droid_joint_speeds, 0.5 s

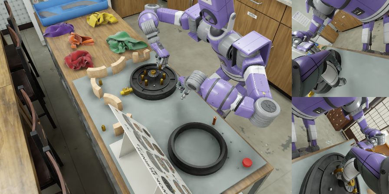R joints 113 69 -65 132 114 -68 -54, 381 -127 96, 23 9 -97, -35 94 0, 3, tips 15 34 124, 16 60 125, 7 45 62, -10 43 56. L joints 114 62 -73 130 112 -64 -59, 385 92 68, 22 -13 -97, 46 89 -2, 15, tips 15 -26 125, 15 -68 125, 7 -43 74, -10 -40 66. Torso joints 258. Base. Camera 934 775 967, -31 -62 -73, -87 49 -4

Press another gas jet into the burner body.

[-0.04, -0.01, -0.02, 0.00, -0.05, 0.03, -0.01, 1.00, 0.000, 0.000, 0.000, 0.000, 0.000, 0.000, 0.000, 0.000, 0.000, 0.000, 0.000, 0.000, 0.00, 0.00, 0.00, 0.00, 0.00, 0.00, 0.00, 0.84, 0.000, 0.000, 0.000, 0.000, 0.000, 0.000, 0.000, 0.000, 0.000, 0.000, 0.000, 0.000, 0.000, 0.000, 0.000, 0.000]
